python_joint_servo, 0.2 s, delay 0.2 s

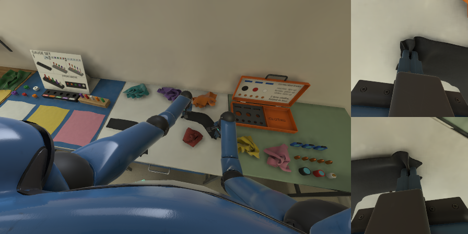R joints -2 12 82 0 -94 57, 512 -203 815, 0 0 -100, -82 -58 0, 4. L joints -18 42 33 -2 -69 19, 648 40 816, 12 0 -99, 1 -100 0, 4. Torso joints 733. Base. Head 10 58. Camera 97 12 1644, 52 9 -85, 17 -98 0
right.servo_j([-0.030, 0.213, 1.435, -0.001, -1.646, 0.987])
right.gripper.move(0.004)
left.servo_j([-0.314, 0.740, 0.573, -0.039, -1.202, 0.331])
left.gripper.move(0.004)
torso.move(0.733)
base.move(0.000, 0.000, 0.000)
head.move(0.174, 1.013)

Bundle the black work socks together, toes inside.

right.servo_j([-0.020, 0.204, 1.490, 0.003, -1.666, 0.976])
right.gripper.move(0.006)
left.servo_j([-0.323, 0.708, 0.679, -0.050, -1.254, 0.332])
left.gripper.move(0.006)
head.move(0.176, 1.013)
